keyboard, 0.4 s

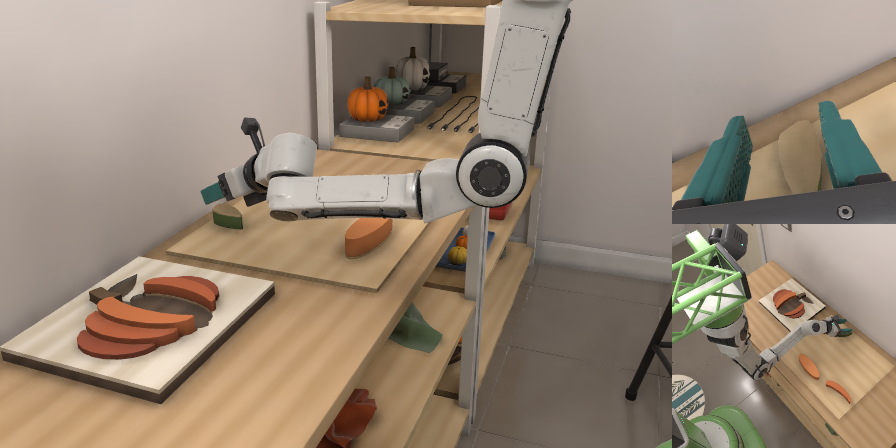R -225 463 1253, -65 46 61, 68 0 73, 53. Base. Camera 540, -1 39 92, 100 2 0

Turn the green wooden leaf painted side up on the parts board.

> d1 w4
